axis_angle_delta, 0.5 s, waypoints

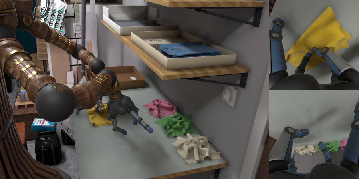R 599 -256 887, 37 0 -93, 76 57 30, 55, tips 0 -37 179, 146 0 157, 0 37 179, -145 0 159. L 476 56 817, 0 0 -100, -5 100 0, 0, tips 0 -1 175, 126 0 172, 0 -21 175, -126 0 172. Camera 379 -1275 1552, 21 89 -41, 98 -22 3

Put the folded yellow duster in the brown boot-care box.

right position: 0.0 0.0 0.0; gripper: 5.5; thumb: 0.0 0.0 0.0; index: -0.1 0.0 0.0; middle: 0.0 0.0 0.0; ring: -0.1 0.0 0.0
left position: 0.1 -0.2 3.6; rotation: 0.12 -0.33 -0.93 3.1; thumb: 0.0 -2.2 -1.7; index: -1.0 0.0 0.5; middle: 0.0 3.2 -2.1; ring: 1.1 0.0 0.5
